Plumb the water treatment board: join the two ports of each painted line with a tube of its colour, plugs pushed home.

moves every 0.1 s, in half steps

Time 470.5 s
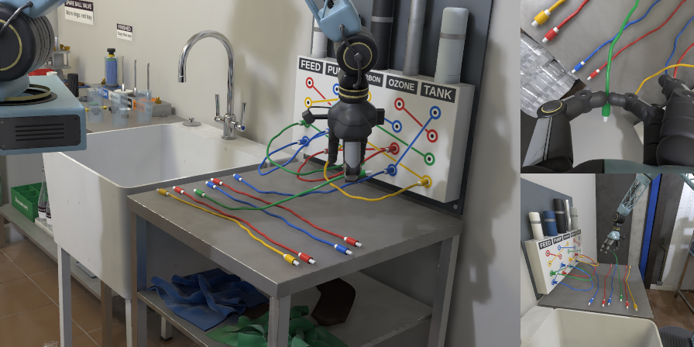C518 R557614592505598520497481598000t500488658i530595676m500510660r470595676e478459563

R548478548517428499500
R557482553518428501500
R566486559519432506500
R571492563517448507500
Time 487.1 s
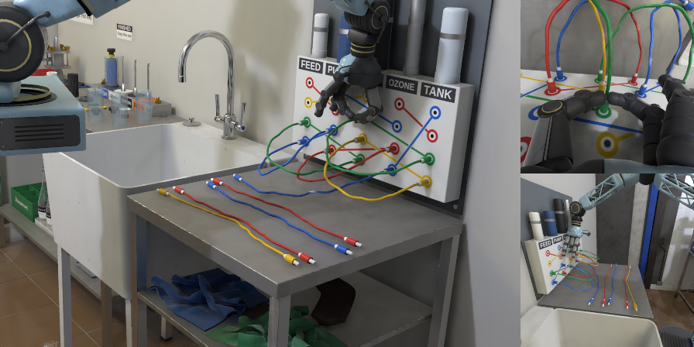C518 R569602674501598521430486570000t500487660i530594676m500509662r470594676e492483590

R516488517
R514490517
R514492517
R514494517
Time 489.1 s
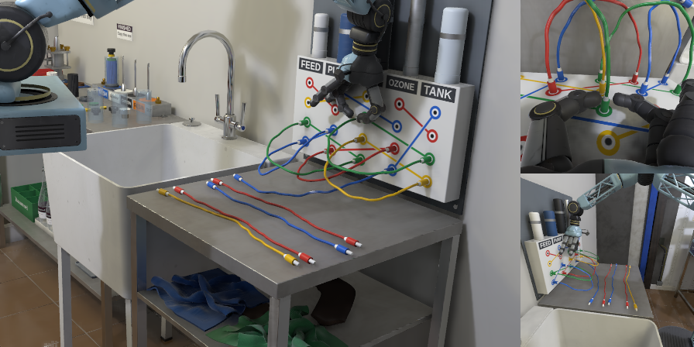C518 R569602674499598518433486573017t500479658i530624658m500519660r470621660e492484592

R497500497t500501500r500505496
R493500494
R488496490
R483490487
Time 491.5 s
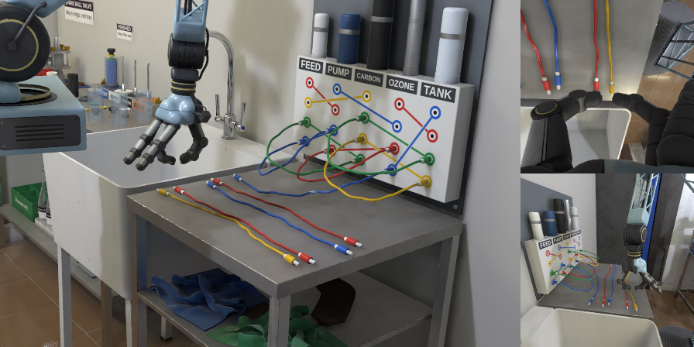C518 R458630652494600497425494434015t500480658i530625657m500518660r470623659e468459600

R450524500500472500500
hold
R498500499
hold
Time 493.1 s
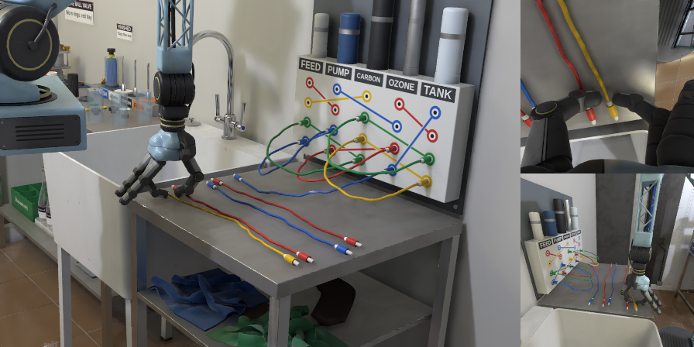C518 R454652650499600503408500460015t500480658i530625657m500518660r470622659e450468636

R483506516
R489508509
hold
hold
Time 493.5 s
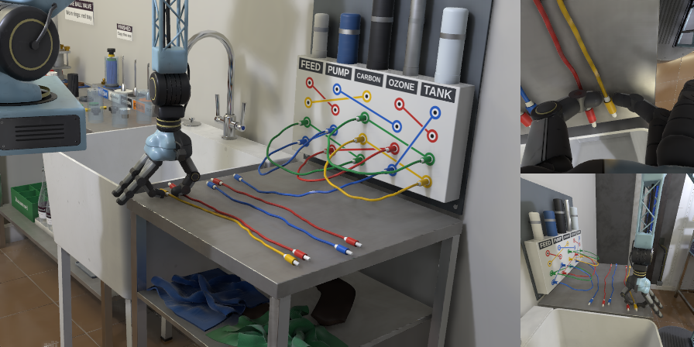C518 R452652652499600503408500460015t500480658i530625657m500518660r470622659e446468639

R500502500
hold
Rt500502500m500498500r500502498
R499502502t500505500m500495500
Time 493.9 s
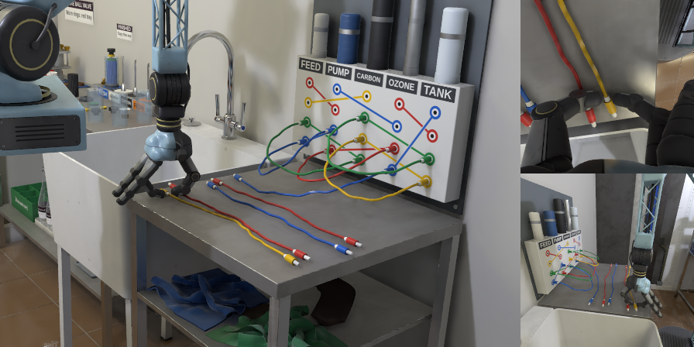C518 R452652652499600503408501460014t500480658i530625657m500517660r470622659e446468639

hold
Rt500504500m500495500
R500502500t500503498i500499501m500493497r500502498
Rt500512493i500496503m500480488r500499500
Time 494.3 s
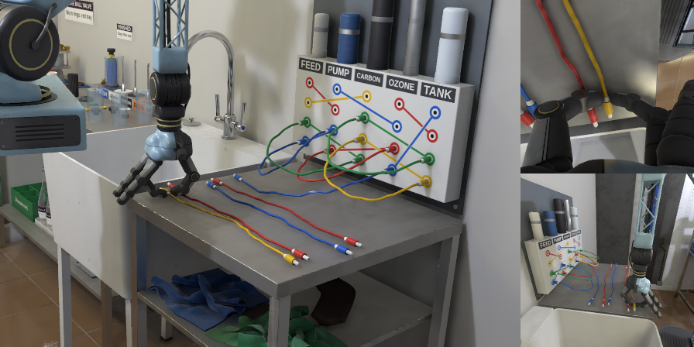C518 R452652652499600503408501460005t500484657i530624657m500512659r470621660e447468639

Rt500519488i500492506m500471479r500496503
R499494498t500519488i500492506m500472480r500494505
R499486498i500492506m500473481r500495504
R501476498t500518489i500492506m500472480r500496503
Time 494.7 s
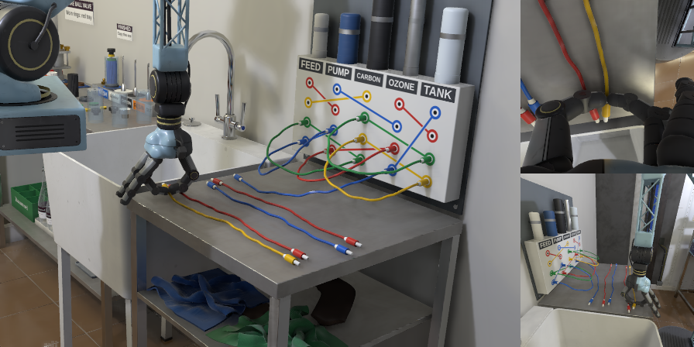C518 R452650652499600503408500460000t500487656i530615665m500509658r470613667e448467637

R500466500t500519488i500492505m500471478r500496502
R500458500t500520488i500492505m500470478r500497502
R500456500i500492505m500470477r500498501
R501472498t500520487i500492505m500469477r500495503
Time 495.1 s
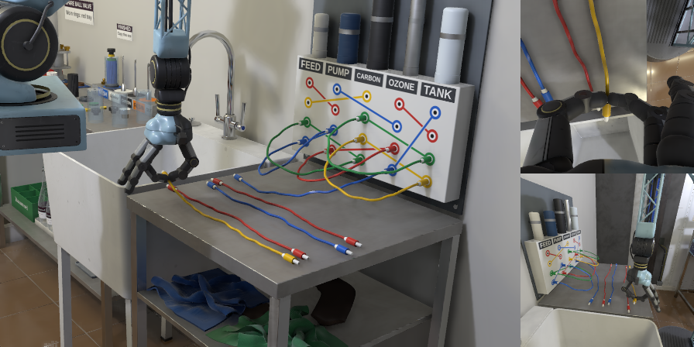C518 R452642652499600503408501460000t500488657i530605671m500510659r470609670e452461625

Ri500492505m500468476
Ri500492504r500495503
Rt500520486r500496502
R500500500
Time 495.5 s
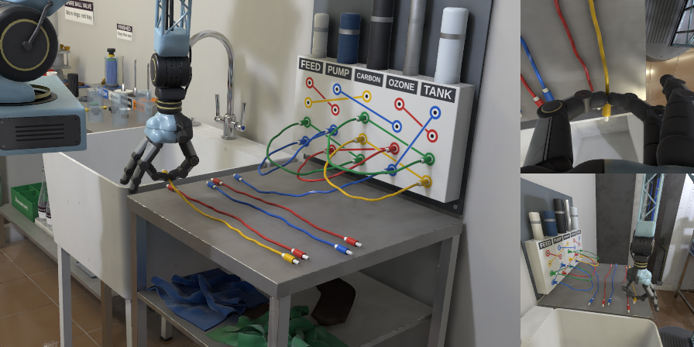C518 R452641652499600503408500460000t500488657i530597676m500510660r470602673e453460623

R507488506499504502500i500497501m500468475r500497501
R515470513499510504500r500497501e535490446
R527454514498514506500r500496502e533484432
R537438523498520508500r500495502e526478426
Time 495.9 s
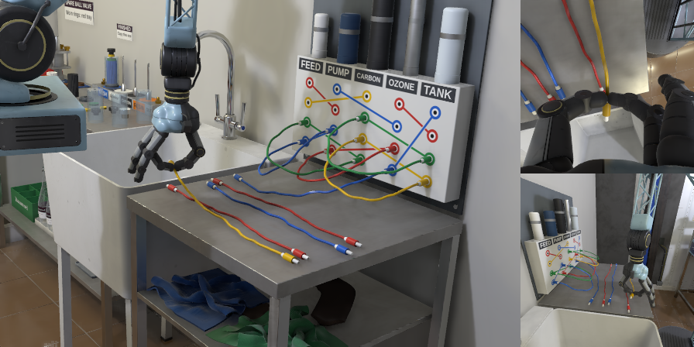C518 R456634655496600502405497468000t500488657i530594676m500510660r470598675e458458614

R545426532497528510500e515472427
R560418543499542510500e507474433
R573414551502554509500e503478442
R583420558505564506500e497482462
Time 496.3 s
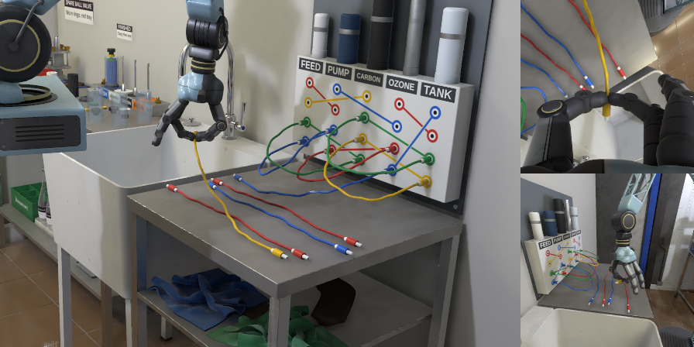C518 R470616664491599504400491501000t500488657i530594676m500510660r470595676e460452600

R588428562503568503500
R591436565504572501500
R595440568502572499500
R597446568502566499500
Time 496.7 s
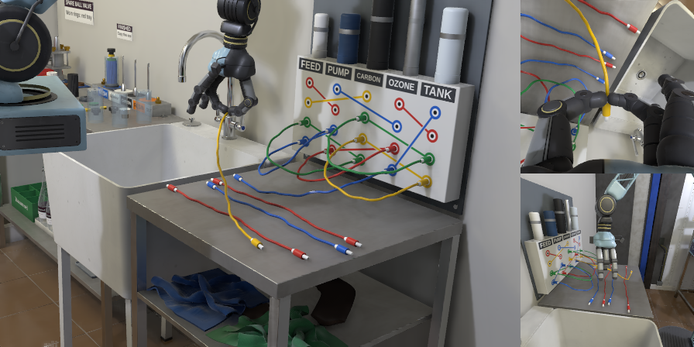C518 R490601679494599511415489552000t500488657i530594676m500510660r470595676e457450599

R596456570502558499500
R599472573502544499500
R600486578502530501500
R599502580501516502500
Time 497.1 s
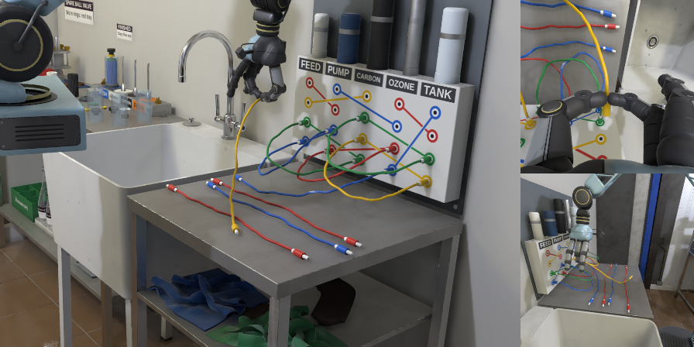C518 R512596696496599513435488575000t500488657i530594676m500510660r470595676e462457608

R596518577501506502500
R581528566501500502500
R563530554
R547528539
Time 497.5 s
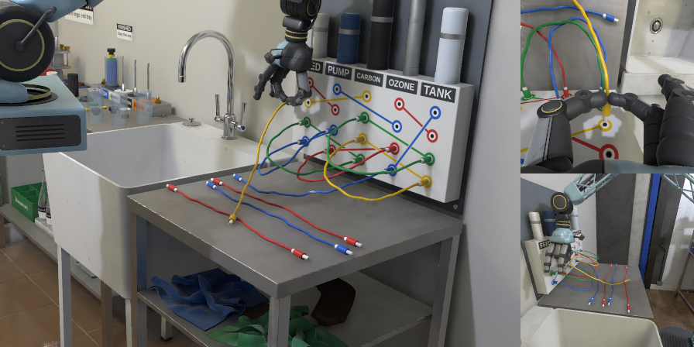C518 R528601709494599513436486576000t500488657i530594676m500510660r470595676e473474618

R532524526
R517516513
hold
hold
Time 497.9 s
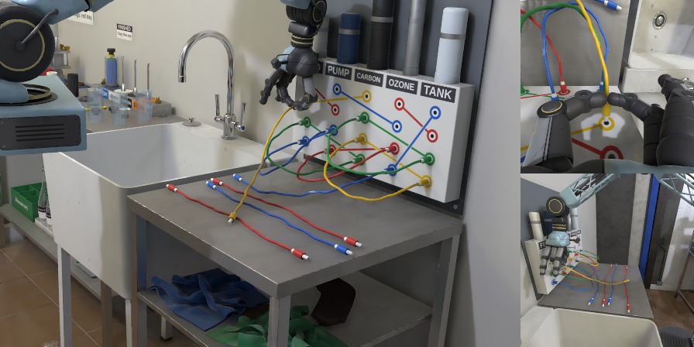C518 R531604712495599513436486576000t500488657i530594676m500510660r470595676e476480621

hold
hold
R503500505
R508500509
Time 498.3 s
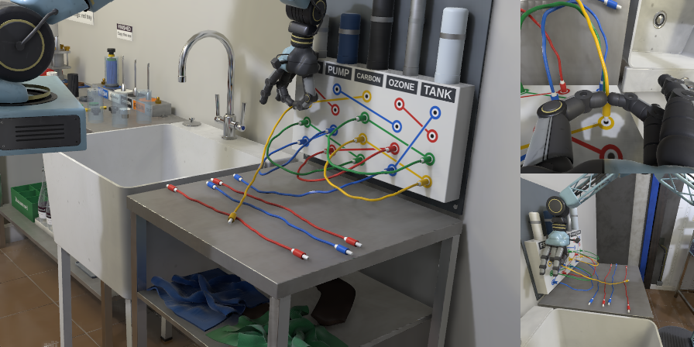C518 R532604712495599514436486576000t500488657i530594676m500510660r470595676e476480621

R510502509
R508504509
R505506506
R505506506
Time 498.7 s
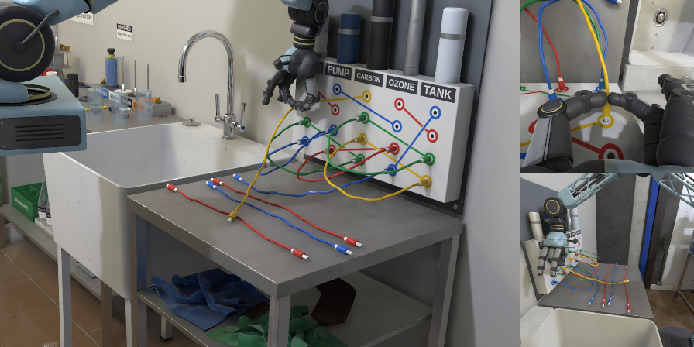C518 R533605714495599513436486576000t500488657i530594676m500510660r470595676e477482622

R507494506
R507484504
R505484504
hold
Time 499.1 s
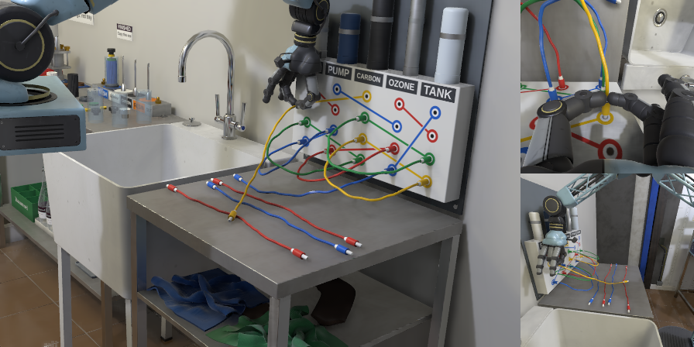C518 R534604714495599513436486575000t500487658i530594676m500510661r470595676e477482622

Rt500522484m500467474
hold
hold
R503490503
R503484503500500500500
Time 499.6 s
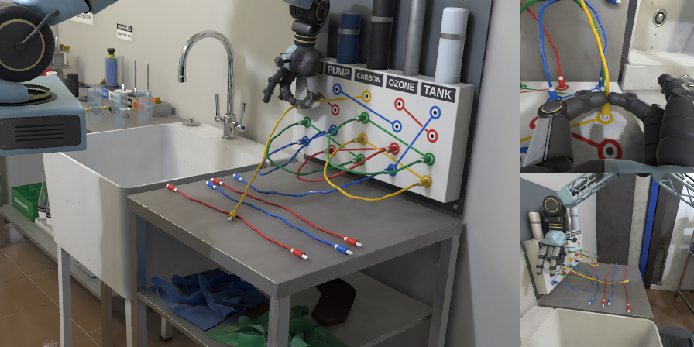C518 R534603714494599513436486576000t500487659i530594676m500510661r470595676e477482622

R507482506503498497500
R509486511509494490500
R513488512515492486500t500523483m500466472
R513490512515490486500
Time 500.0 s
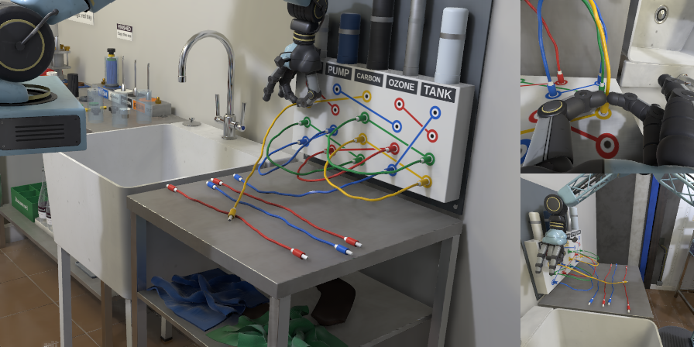C518 R534602715498598517433486573000t500487660i530594676m500510661r470595676e476480621

R519488514512490489500
R522486517
R516490515
R516490515
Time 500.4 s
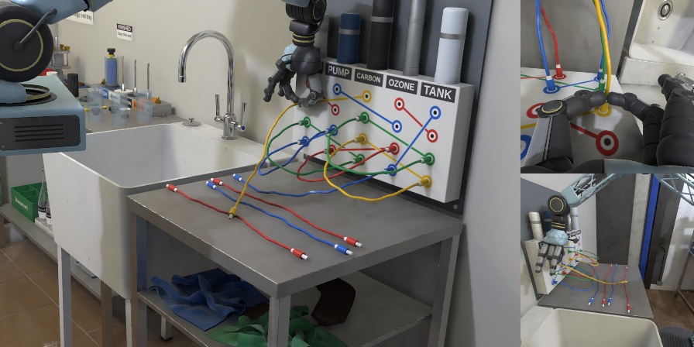C518 R535602716501598521429486569000t500486660i530594676m500509661r470595676e477479619

R516492515
R516494515
R511496512
R506496508500502500500
